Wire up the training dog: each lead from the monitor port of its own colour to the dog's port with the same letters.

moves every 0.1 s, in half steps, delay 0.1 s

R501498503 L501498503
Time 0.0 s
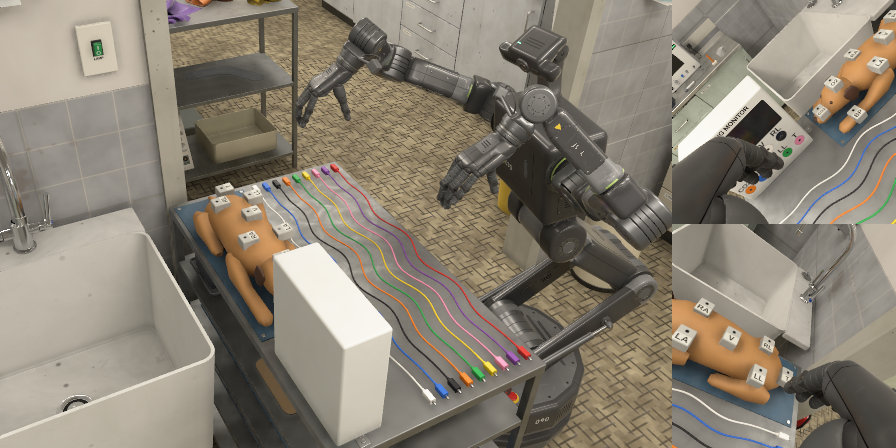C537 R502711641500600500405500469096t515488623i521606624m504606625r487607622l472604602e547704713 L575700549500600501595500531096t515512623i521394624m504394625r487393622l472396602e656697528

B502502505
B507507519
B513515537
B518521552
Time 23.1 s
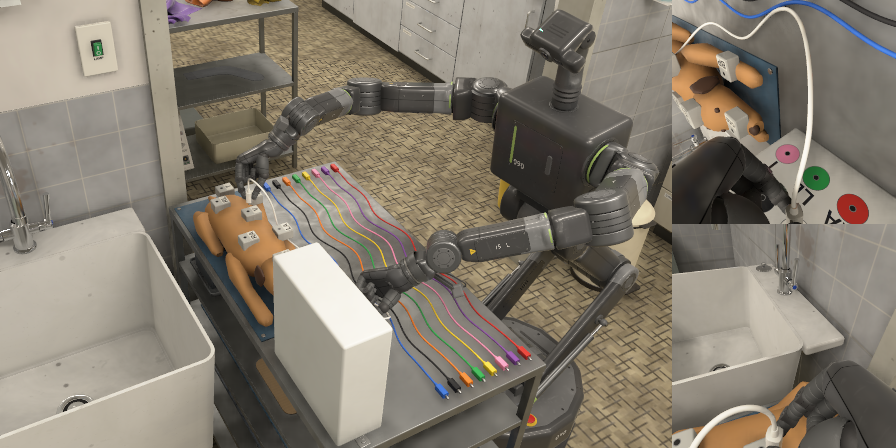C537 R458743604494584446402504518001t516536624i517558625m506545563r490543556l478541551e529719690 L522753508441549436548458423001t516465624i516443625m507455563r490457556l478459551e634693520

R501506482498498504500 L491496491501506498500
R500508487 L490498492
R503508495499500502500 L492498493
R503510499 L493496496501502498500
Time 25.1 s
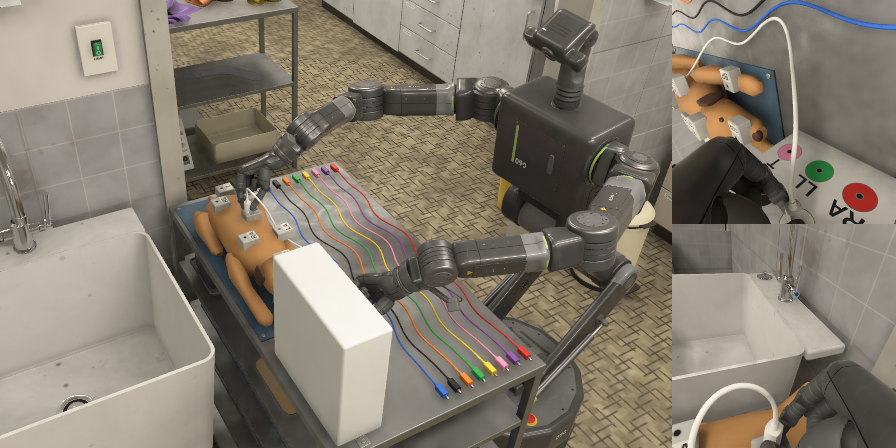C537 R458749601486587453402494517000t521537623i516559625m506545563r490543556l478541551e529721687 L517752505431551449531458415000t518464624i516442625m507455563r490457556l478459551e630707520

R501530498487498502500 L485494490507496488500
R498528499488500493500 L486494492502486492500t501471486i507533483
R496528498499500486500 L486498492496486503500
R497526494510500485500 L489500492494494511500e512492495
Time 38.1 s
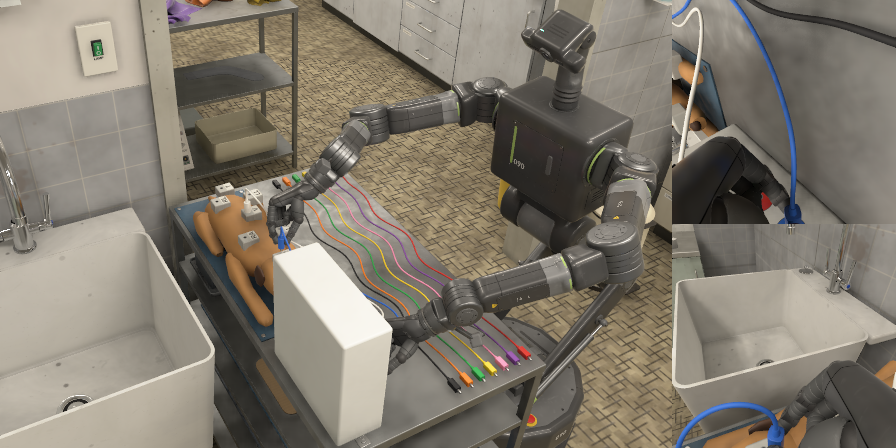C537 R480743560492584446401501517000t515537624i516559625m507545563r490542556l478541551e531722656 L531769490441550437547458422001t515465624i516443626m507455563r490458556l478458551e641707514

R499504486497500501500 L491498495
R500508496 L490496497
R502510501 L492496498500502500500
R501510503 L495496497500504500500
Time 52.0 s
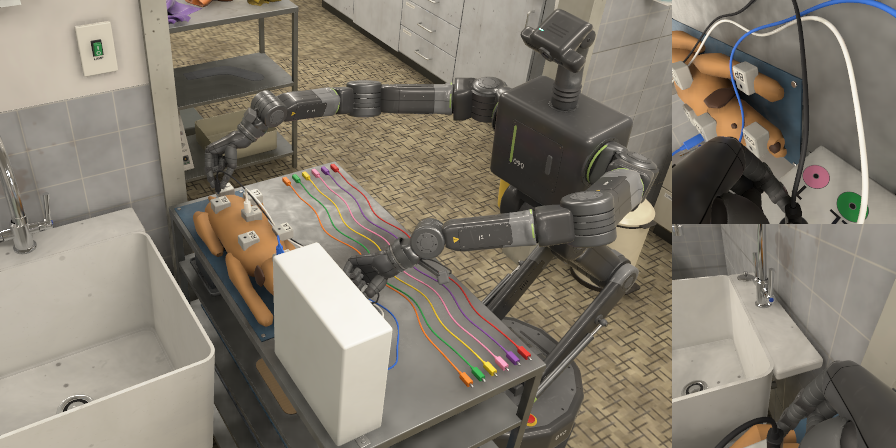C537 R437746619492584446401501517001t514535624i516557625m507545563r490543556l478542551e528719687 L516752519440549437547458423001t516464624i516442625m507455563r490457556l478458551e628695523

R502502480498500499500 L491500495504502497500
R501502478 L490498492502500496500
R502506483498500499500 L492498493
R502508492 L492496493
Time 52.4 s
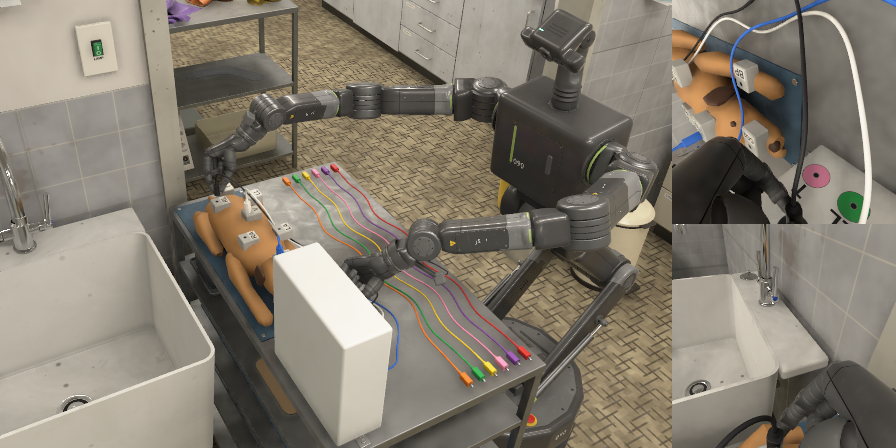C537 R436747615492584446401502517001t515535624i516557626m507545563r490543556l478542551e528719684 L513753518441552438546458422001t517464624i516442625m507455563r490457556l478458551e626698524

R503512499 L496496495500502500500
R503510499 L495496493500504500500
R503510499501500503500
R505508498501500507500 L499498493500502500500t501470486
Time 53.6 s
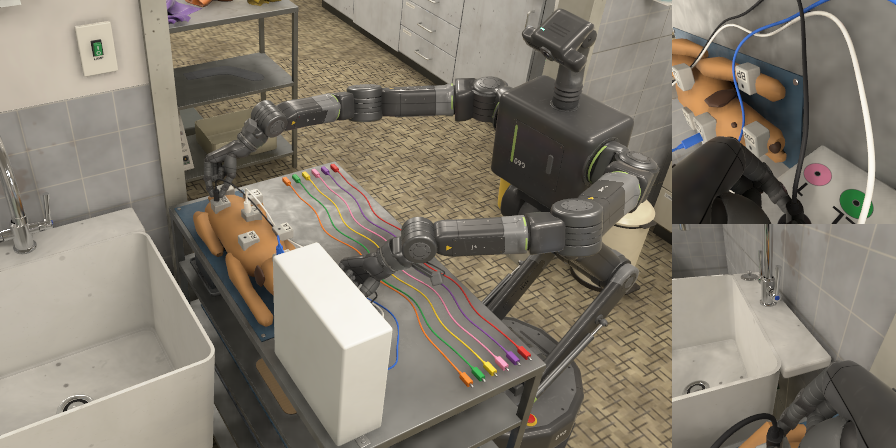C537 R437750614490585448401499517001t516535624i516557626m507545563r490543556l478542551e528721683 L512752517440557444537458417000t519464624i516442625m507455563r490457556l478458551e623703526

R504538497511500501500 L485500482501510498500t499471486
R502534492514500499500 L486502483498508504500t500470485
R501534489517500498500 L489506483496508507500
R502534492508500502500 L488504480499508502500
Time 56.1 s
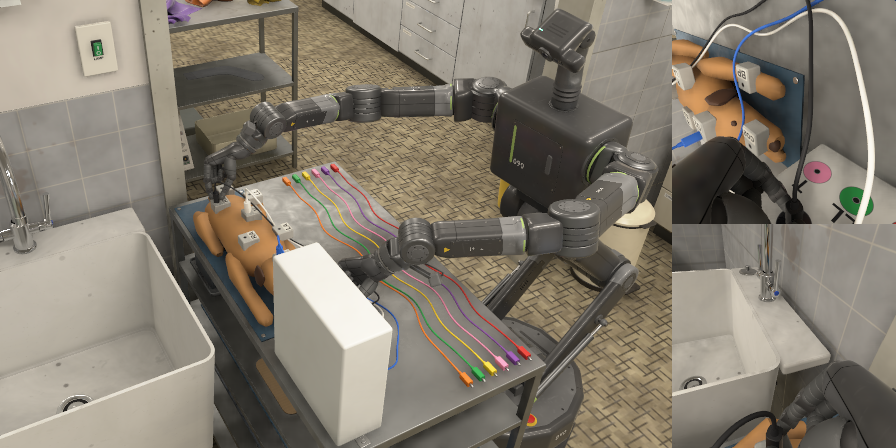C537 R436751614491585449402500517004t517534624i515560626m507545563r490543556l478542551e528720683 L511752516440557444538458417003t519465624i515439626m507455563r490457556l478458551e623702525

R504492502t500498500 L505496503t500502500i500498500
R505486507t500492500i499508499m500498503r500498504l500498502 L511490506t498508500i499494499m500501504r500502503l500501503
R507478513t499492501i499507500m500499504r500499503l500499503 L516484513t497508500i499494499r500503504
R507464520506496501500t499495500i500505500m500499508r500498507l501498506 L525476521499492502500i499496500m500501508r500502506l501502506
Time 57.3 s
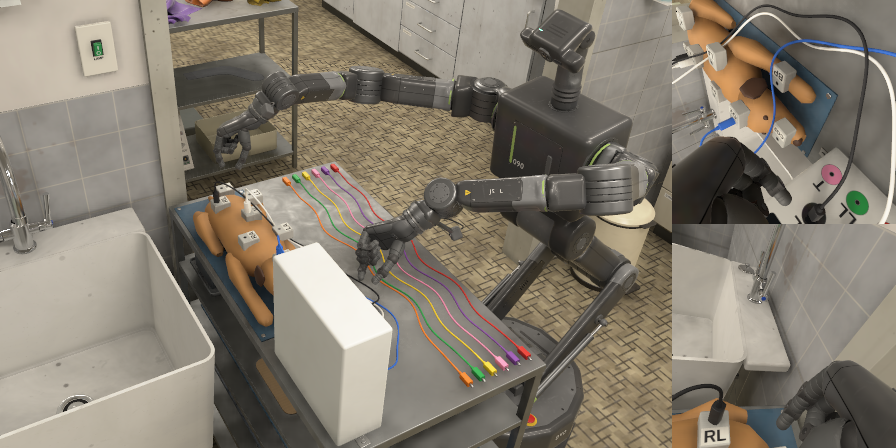C537 R446737633490598483401490501010t515529624i516565625m506543574r490540566l479539559e530711698 L530740528460551424571465439009t515470624i516436625m506457573r490460566l479461559e636679524

R548508554536486506500t501510497i501490497m500500499r500500499l500500499 L562526466500462512500
R548520554537486504500t499494502i498506502m500500502r500500501l500500501 L561532460500460512500
R545530554537488504500t500504499i500496499m500501500r500501500l500500499 L560532462500460512500
R545536552537488504500t499493502i499507502m500500501r500500501l500500501 L562532461500462512500e516520484
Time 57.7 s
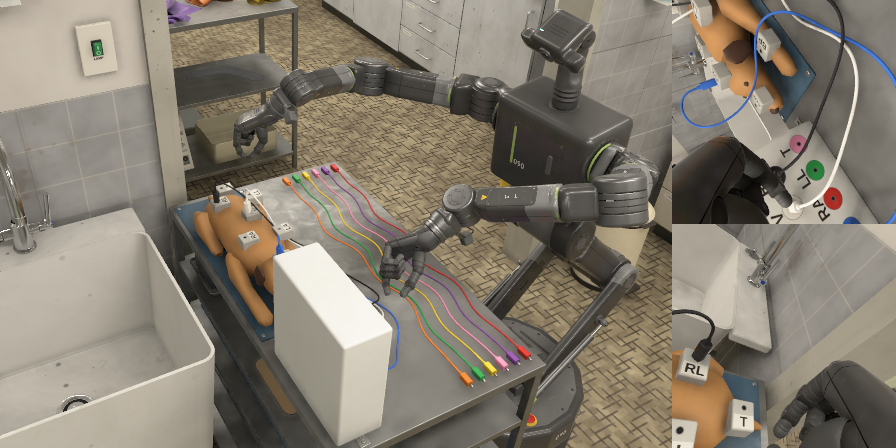C537 R455740645486599507402487489002t516534623i516559624m506543574r490540565l478539559e533712708 L544745521478549416588472461010t515471624i515435626m506457574r490460566l479461559e641684520

R544540549536486506500 L562532461501462510500e515518485
R545540547537486507500 L562530458501462510500e512522486
R544542549537486507500 L561532460501462510500e509526487
R542542548536486506500 L562532458500462512500e511522488
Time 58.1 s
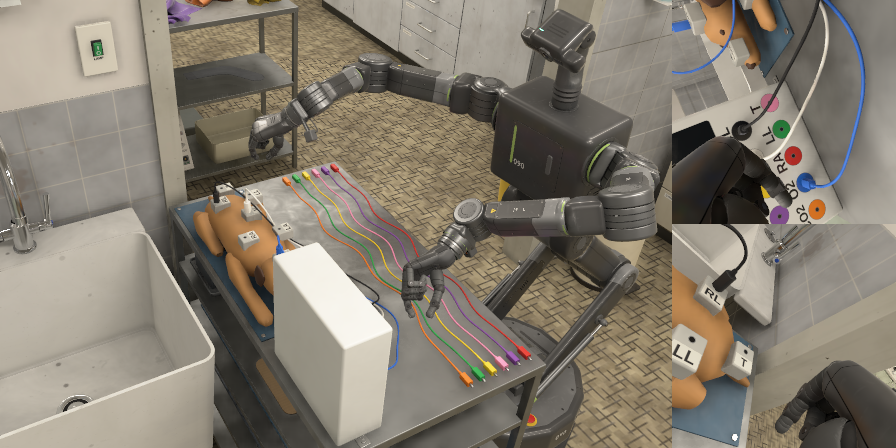C537 R464748656480593531404487476009t515530624i516564625m506543574r490540566l478539560e537713717 L556752513497549413597479485010t515471624i515435626m506457574r490460566l479461559e644688517

R544542549537488504500 L562532458500462512500
R544540549537488507500 L562530458500460512500
R542542548537488507500 L559530459500462512500
R537546541536486506500 L554536464501462510500
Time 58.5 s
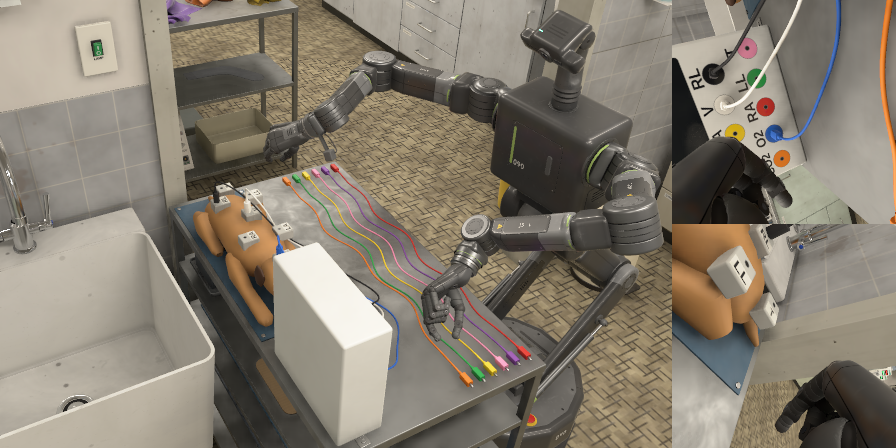C537 R472757667472581552407491464010t515529624i516564625m506543574r490540566l478539560e541716724 L569759504517551415598488512010t515471624i515435626m506457574r490460566l479461559e647694514

R530548532536486506500 L545540468501462510500
R519550519536488506500 L526544478501462510500e484554496
R511550506536488506500 L509546487499464511500
R504540497529490505500 L501540494500470509500
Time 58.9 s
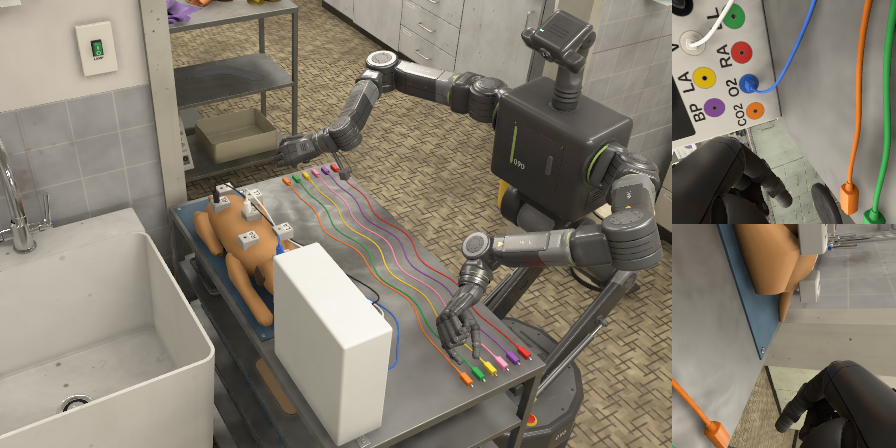C537 R477767674464565567411497454010t515529624i516564625m506543574r490540566l478539560e541718724 L577767499535553423592494538010t515471624i515435626m506457574r490460566l479461559e644703513

R503530499523492504500 L499528497499478506500
R503514499 L500512500500488504500
hold
R503496499500500500500
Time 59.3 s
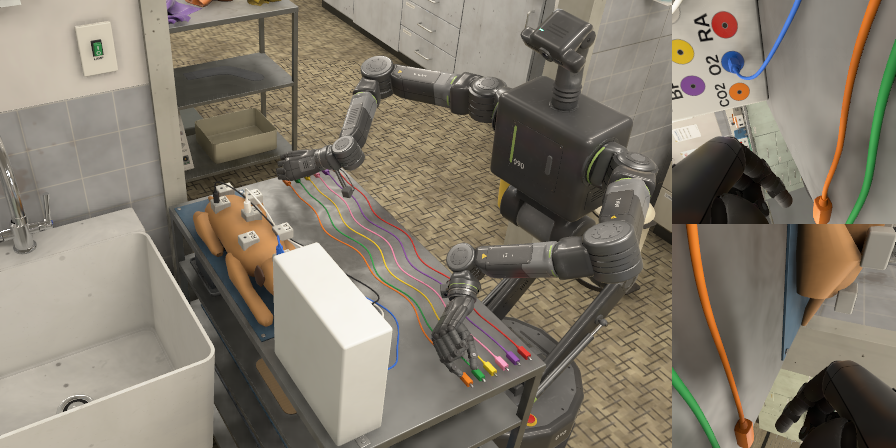C537 R476772674459554573413502450010t515529624i516564625m506543574r490540566l478539560e540720722 L577773498543555428587498550010t515471624i515435626m506457574r490460566l479461559e640707514

hold
hold
R501504498 L501504498
R499512497 L499512497
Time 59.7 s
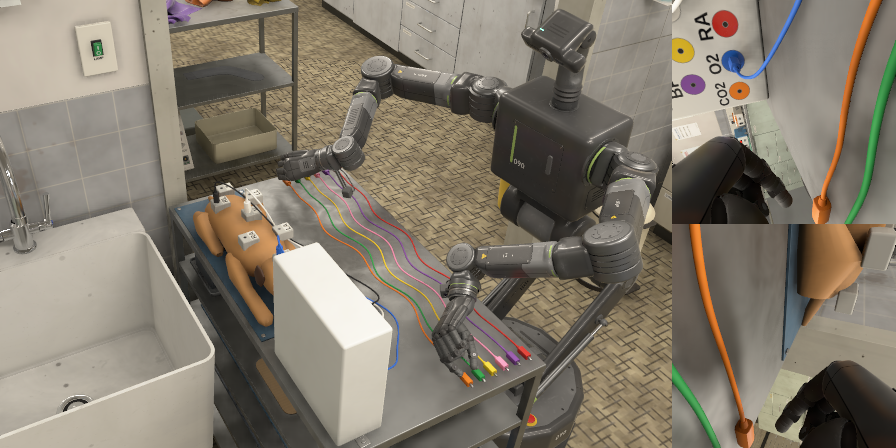C537 R476772674459554573413502450010t515529624i516564625m506543574r490540566l478539560e540720722 L577773498543555428587498550010t515471624i515435626m506457574r490460566l479461559e640707514

R499520497e494500490 L499518497500502500500
R498522499e492494489 L501522498
R500520500e494496490 L503522499500502500500
R500518500t500502500i500499500e494496490 L503520499t500498500i500503500
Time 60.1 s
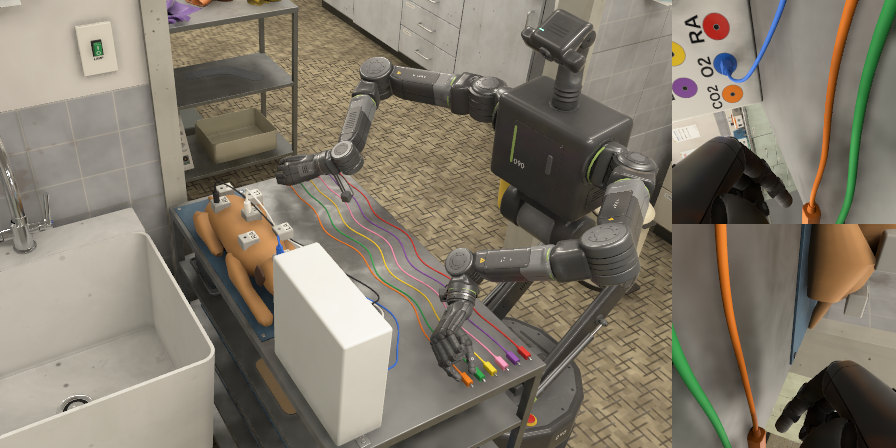C537 R476777673459554573413502450010t515529624i516564625m506543574r490540566l478539560e539720720 L577777498542554428587498549010t515471624i515435626m506457574r490460566l479461559e639710515

R503512499t500505500i500497500e495494493 L501510498t500496500i500505500
R501506498 L501508498t500496500i500506500
Ri500497500 Lt500496500i501506500
Rt500503500i500496500 Lt500496500i501506500
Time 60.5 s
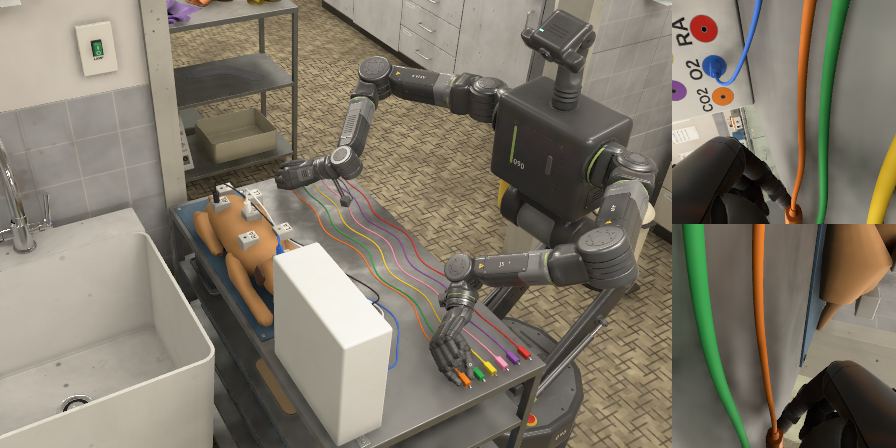C537 R475779673459554573413502450004t515533624i516561625m506543574r490540566l478539560e538719719 L576780498542554427587498549004t515468624i515440626m506457574r490460566l479461559e639711515

Rt500503500 Lt500499499i500502499
Rt501504499i501496499 Lt501487496i502513495m500500498r500500499l500500499
Rt502517494i503484494m500500498r500500498l501500498 Lt503475490i505525488m500500497r500500497l500500498
Rt503528487i505473487m500500497r500500497 Lt504467485i506531484l501500497
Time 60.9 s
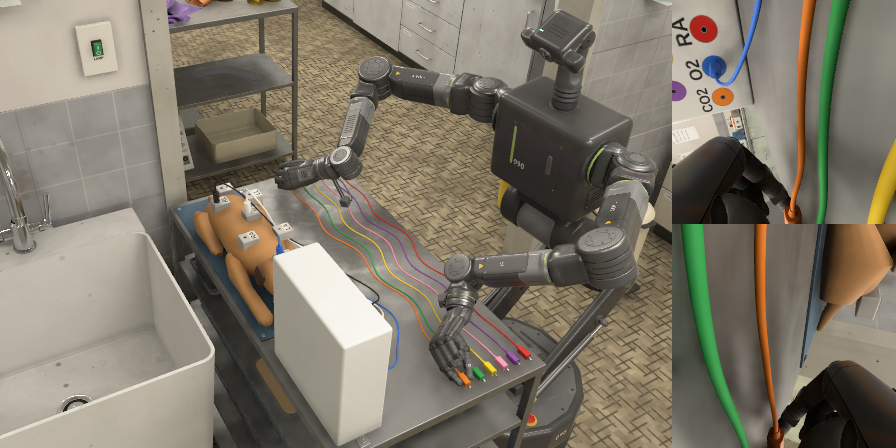C537 R475779673459554573413502450002t515534624i516560625m506543574r490540566l478539560e538719719 L576780498542554427587498549002t515467624i516443625m506457573r490460565l479461559e639711515

Rt504531485i506470484m500500497l501501497 Li506530484m500500497r500500497
Ri506469484m500500497r500500497l501500497 Li507531484m500500497r500500497l501499497
Rm500500497r500500497 Lm500500497
R503490499m500500497r500500497l500500498 L502494501i506531483m500500497r500500497l500500498
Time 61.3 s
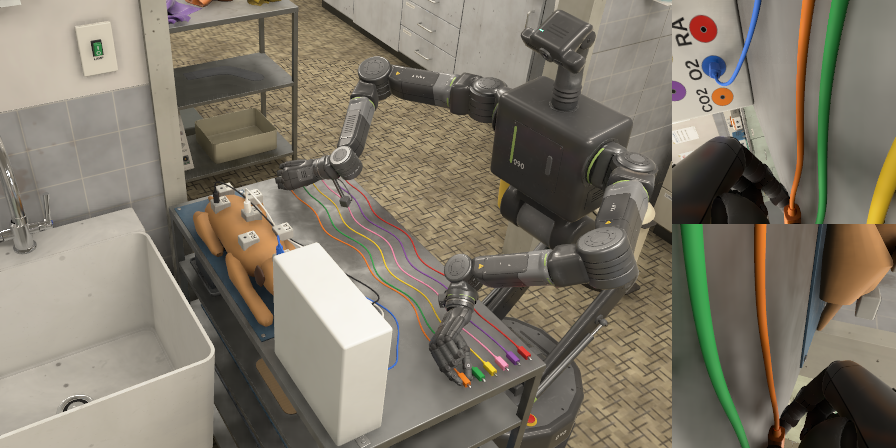C537 R475779673459554573413502450000t515537623i516559625m506544570r490540562l479539556e538719719 L576780498542554427587498549001t515465624i516443625m506456570r490460561l479461555e639711515

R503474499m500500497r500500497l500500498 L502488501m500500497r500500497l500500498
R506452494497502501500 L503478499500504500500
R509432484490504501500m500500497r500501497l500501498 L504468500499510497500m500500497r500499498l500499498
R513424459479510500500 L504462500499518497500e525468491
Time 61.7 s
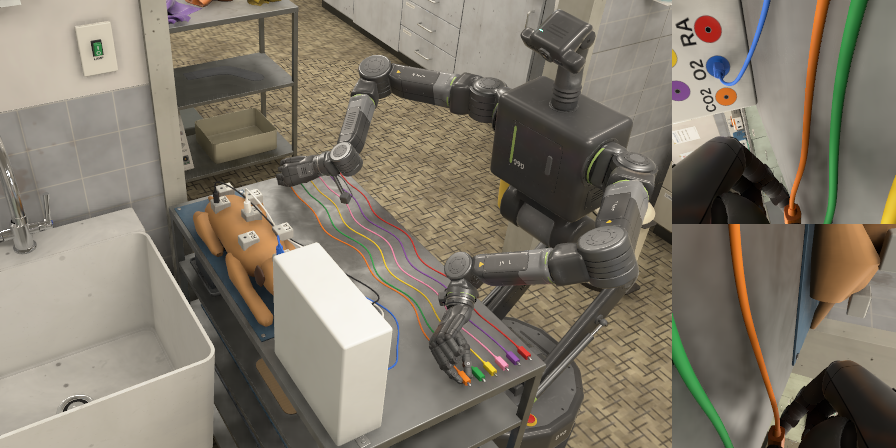C537 R476774672460555573413501451000t515537623i516559625m506544567r491540559l479539554e539717720 L576777498541554427588498547001t515465624i517443625m506456567r490460558l479460553e641709514

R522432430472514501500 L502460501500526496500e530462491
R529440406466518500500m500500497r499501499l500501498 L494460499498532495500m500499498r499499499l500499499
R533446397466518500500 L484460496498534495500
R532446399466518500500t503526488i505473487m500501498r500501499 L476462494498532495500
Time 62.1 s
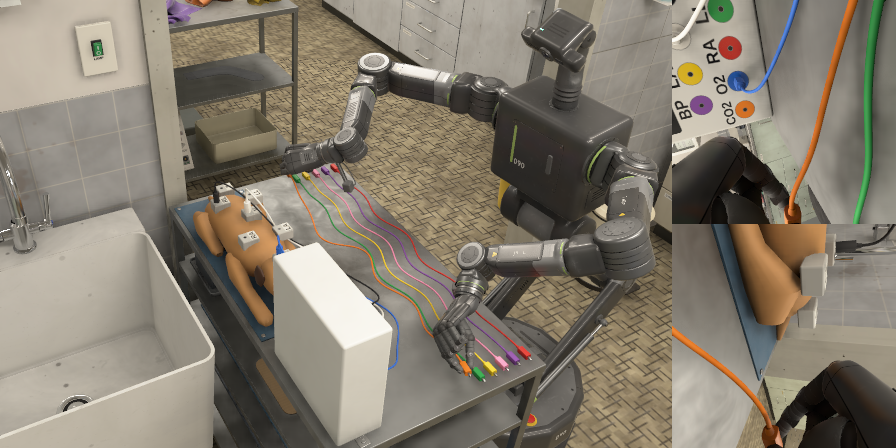C537 R480761657467570563408492461000t516542622i517551623m506544564r490541557l478541552e534714711 L575769498528552420595495530001t515465624i517443625m506456564r490459557l478459551e647702512

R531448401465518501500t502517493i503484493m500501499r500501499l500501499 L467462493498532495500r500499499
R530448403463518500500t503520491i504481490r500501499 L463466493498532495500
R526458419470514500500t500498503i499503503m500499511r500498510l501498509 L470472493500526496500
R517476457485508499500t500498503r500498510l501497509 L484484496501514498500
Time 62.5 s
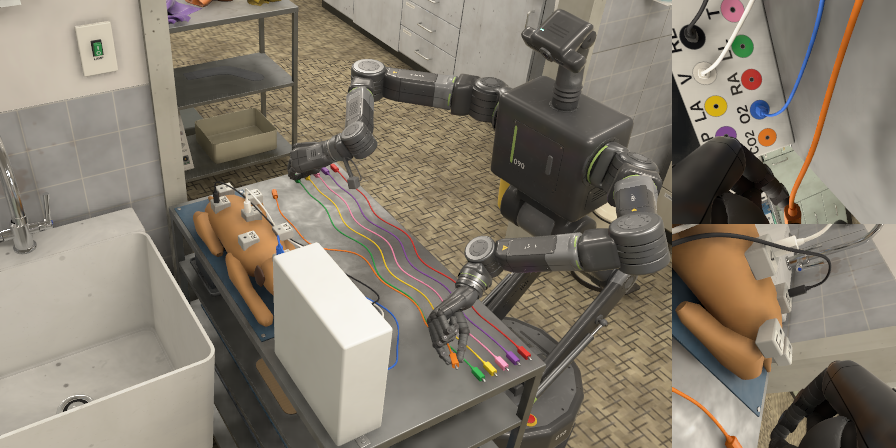C537 R486751636473584548404484475000t515543622i517552623m507545563r490542556l478542551e530712697 L567762496511551415599491508001t515465624i517443625m506455563r490458556l478459551e651698511

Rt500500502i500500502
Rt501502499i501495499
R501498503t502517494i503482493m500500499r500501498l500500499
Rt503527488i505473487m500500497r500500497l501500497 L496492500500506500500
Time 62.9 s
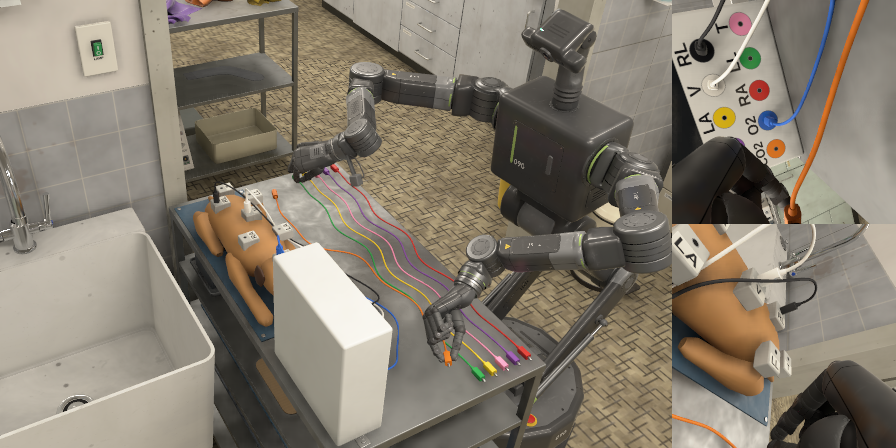C537 R487750633475585546404483478000t515541624i517553626m507544574r490540566l479539560e529712696 L566761496508551414599491504001t515465624i517443625m506455563r490458556l478459551e651698511

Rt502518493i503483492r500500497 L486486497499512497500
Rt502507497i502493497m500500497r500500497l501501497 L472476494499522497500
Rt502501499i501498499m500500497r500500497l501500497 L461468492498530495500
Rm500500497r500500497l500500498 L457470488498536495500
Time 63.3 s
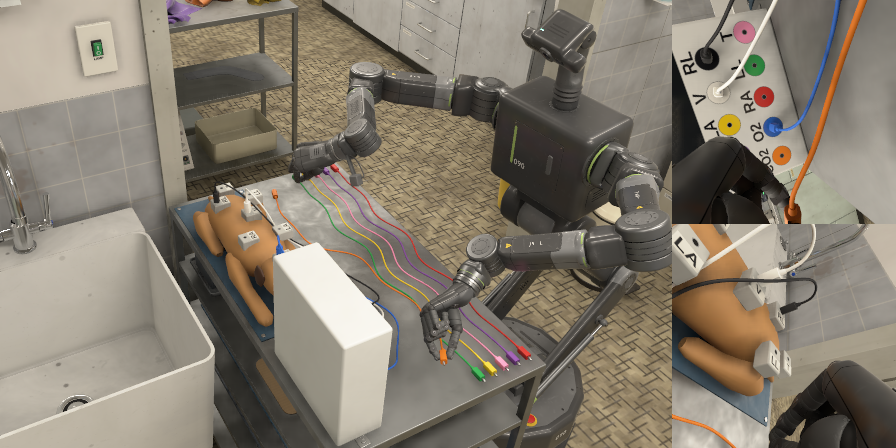C537 R487750633475585546404483478000t514543624i518552625m507544570r490540562l479539556e529712696 L561758495500551414599489493001t515465624i517443625m506455563r490458556l478459551e653696511

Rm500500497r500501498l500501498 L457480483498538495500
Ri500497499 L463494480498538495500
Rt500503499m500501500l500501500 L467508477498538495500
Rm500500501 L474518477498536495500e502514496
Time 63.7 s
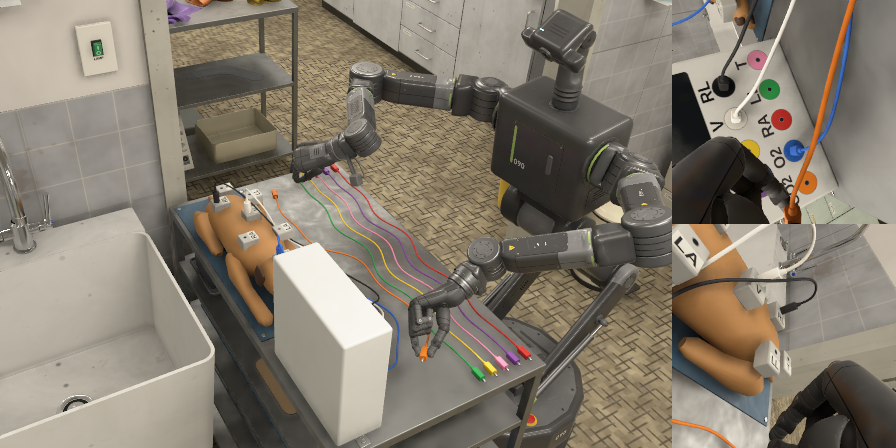C537 R487750633475585546404483478000t515541624i518553626m507544567r490541560l479540554e529712696 L551755491480550416593484468001t515465624i517443625m506455563r490458556l478459551e654695511

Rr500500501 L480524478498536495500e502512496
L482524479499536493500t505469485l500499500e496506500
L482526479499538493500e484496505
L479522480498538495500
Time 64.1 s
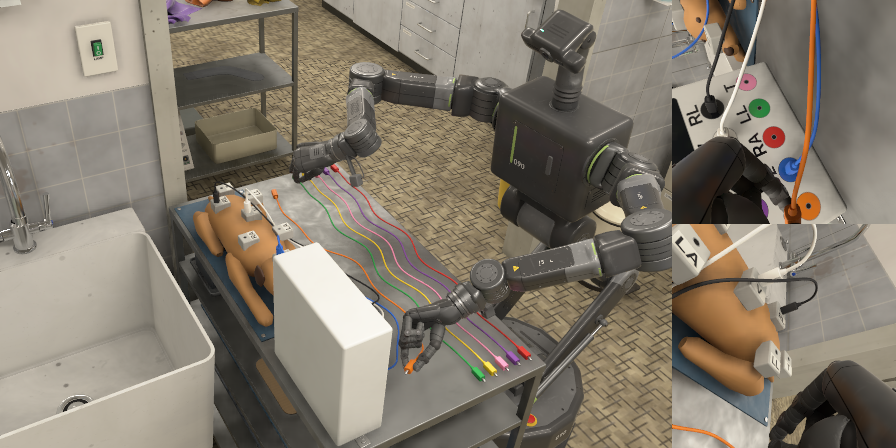C537 R487750633475585546404484478000t514542624i518553626m507544568r490541560l479540554e529712696 L546761487462551423581479446001t516465624i517443625m506455563r490458556l478458551e653696511

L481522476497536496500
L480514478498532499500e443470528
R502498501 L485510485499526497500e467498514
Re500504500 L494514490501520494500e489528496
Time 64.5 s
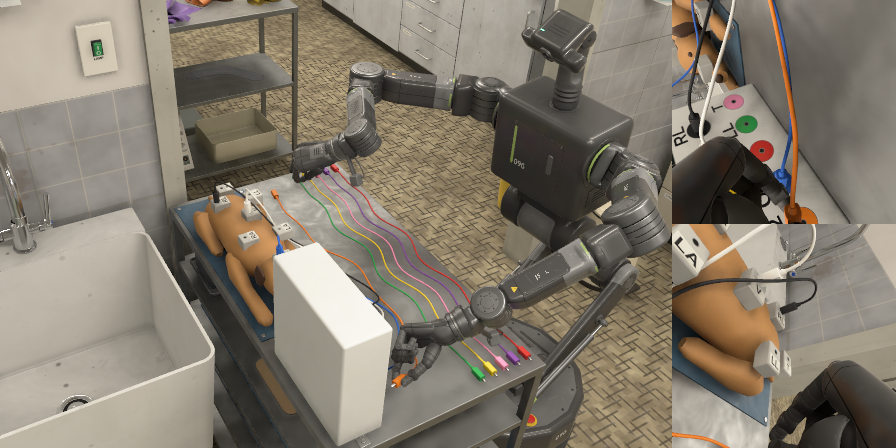C537 R487750633475585546404483478000t514542624i518553626m507544568r490541560l479540554e529712696 L541765482445550433566477428001t516465624i517443625m506455563r490458556l478458551e644691515

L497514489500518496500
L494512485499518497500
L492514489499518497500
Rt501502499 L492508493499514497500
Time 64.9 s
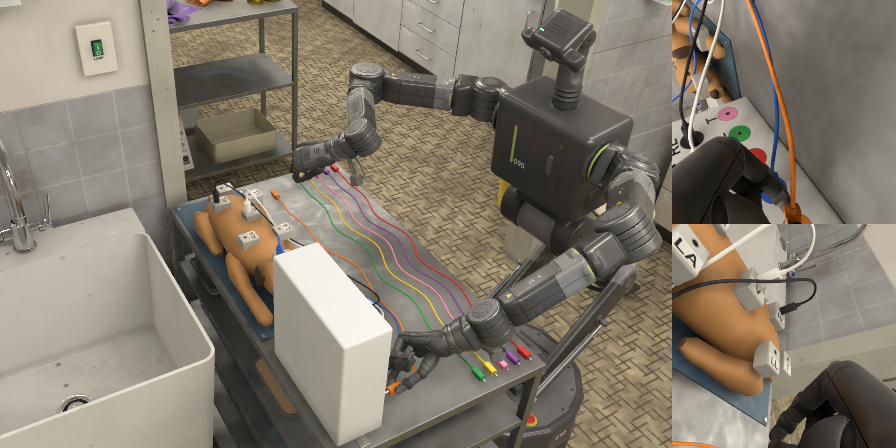C537 R488750633475585546404483478000t514542624i518553626m507544568r490541560l479540554e529713696 L539768480439552441555475420001t516465624i517443625m506455563r490458556l478458551e642697515

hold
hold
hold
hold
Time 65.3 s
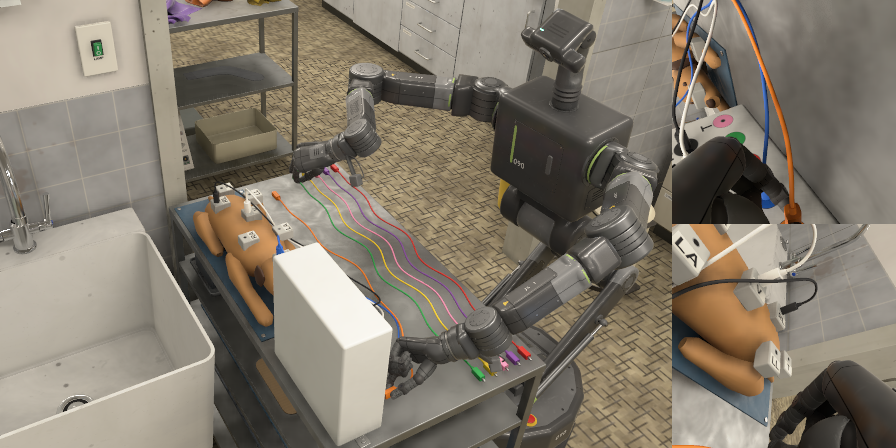C537 R487750633475585546404483478000t515541623i518553625m507544568r490541560l479540554e529713696 L538769480436553444551474418001t516465624i517443625m506455563r490458556l478458551e641698515

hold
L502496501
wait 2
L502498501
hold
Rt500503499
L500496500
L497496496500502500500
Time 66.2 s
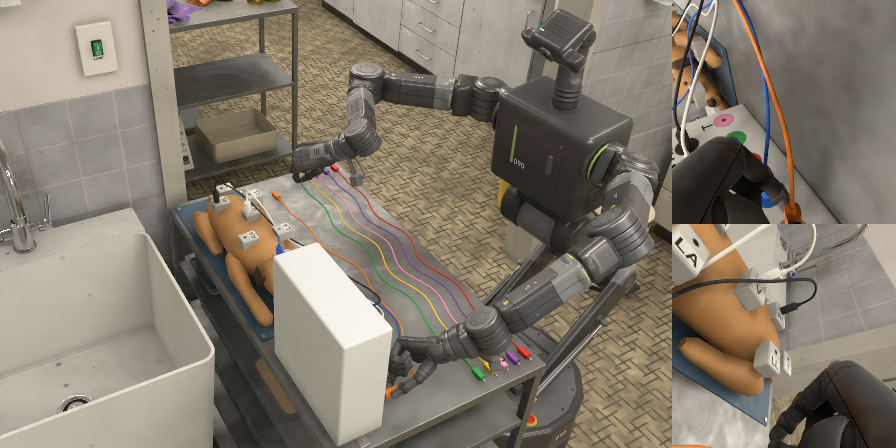C537 R488750633475585546404483478000t514541623i518553625m507544568r490541560l479540554e529713696 L538769480436553444551474418001t516465624i517443625m506455563r490458556l478458551e641698515

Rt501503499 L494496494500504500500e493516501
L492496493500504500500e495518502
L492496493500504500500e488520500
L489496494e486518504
